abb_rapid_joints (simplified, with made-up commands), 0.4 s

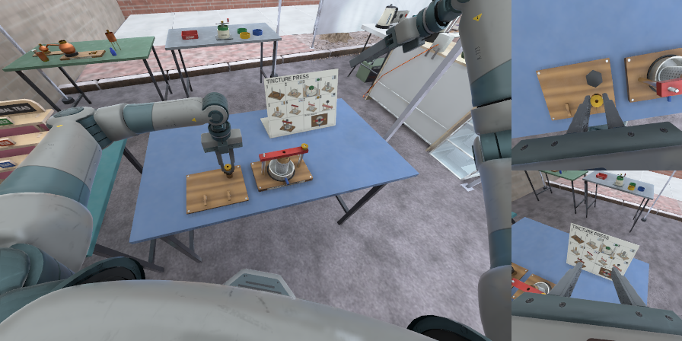R joints 79 34 -40 74 -107 83 -9, 841 -248 425, 55 45 -71, 63 -78 0, 71. L joints 75 42 -82 116 -101 93 95, 535 190 127, 0 0 -100, 37 -93 0, 29. Torso joints 725. Base. Camera 130 12 662, 60 10 -80, 16 -99 0
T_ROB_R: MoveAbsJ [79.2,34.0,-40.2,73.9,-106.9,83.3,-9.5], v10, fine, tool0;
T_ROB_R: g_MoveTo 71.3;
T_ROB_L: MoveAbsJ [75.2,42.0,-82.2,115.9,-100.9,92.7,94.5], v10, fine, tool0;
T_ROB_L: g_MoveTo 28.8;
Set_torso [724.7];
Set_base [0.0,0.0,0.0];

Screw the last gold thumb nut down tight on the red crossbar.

T_ROB_R: MoveAbsJ [79.2,34.1,-40.2,74.1,-106.9,83.3,-9.5], v10, fine, tool0;
T_ROB_L: MoveAbsJ [79.9,29.4,-78.5,106.5,-97.2,98.6,140.6], v300, fine, tool0;
T_ROB_L: g_MoveTo 22.8;
